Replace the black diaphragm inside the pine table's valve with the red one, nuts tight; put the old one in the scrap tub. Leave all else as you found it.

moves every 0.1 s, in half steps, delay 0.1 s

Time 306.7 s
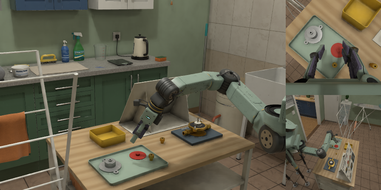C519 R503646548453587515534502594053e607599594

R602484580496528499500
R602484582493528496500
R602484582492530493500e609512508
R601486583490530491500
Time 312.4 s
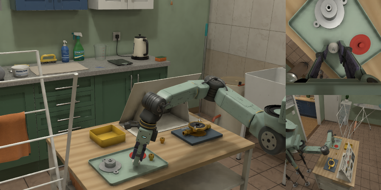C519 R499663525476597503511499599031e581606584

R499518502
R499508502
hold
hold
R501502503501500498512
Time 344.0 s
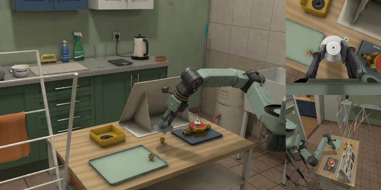C519 R531640571462588528559500581042e628601598

R600476579502528501500
R602478582502528501500
R600482581502526501500e608506472
R600486581504524501500e609508464
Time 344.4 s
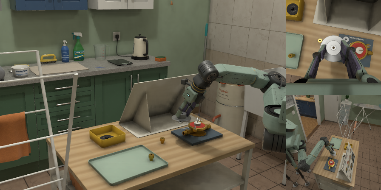C519 R555634590469588537576500565042e658603594

R595500575504522501500
R580518564503522503500
R553536545504516501500
R525546521
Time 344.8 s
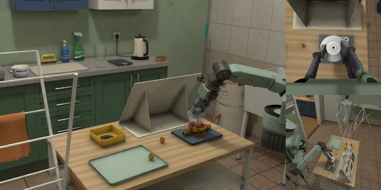C519 R571636602472586542584500554042e673607588

R507542504500502500500
R500528500
R500514500
hold
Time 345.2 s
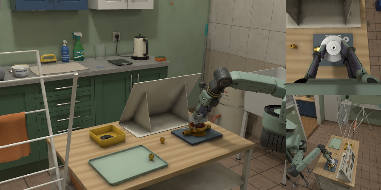C519 R573644604473586543585500553042e677611587

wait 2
R500500500
R500504500
R500506500
R500508500
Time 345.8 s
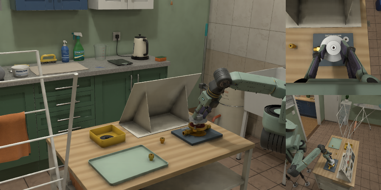C519 R573645604473586543585500553042e677612587

R501510498
R501512498
R500512500
R500510500
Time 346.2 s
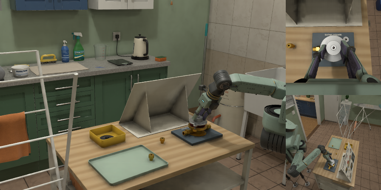C519 R573647604473586543585500553042e677613587

R500510500
R500510500
R500510500
R501508498
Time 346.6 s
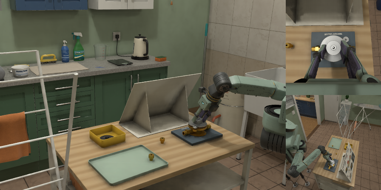C519 R573650604473586543585500553042e677614587

hold
R500500500
hold
hold
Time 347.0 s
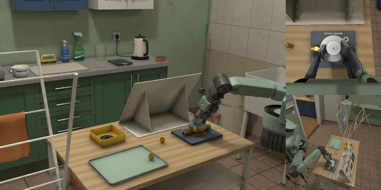C519 R573651604473586543585500553042e677615588

hold
R500500500500500500511
hold
hold
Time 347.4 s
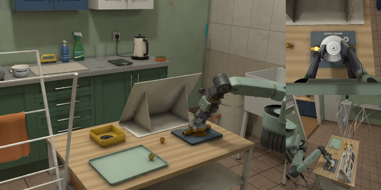C519 R573651604473586543585500553044e677615588

hold
hold
hold
R500494500
R500480500
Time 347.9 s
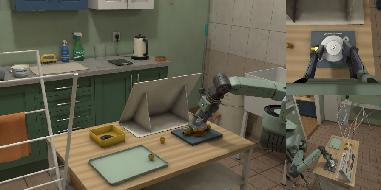C519 R573651604473586543585500553054e677615588

R500464500501494498500
R498450499501488492500
R490440497500472481500
R477428493500450468500
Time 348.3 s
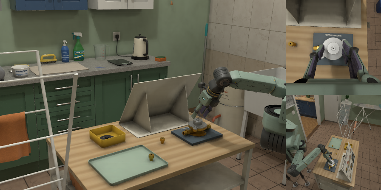C519 R572642604474587542581496558054e676611587

R459446483500434462500
R440482472497424459500
R422518462494416460500
R409540456493410462500e381512541
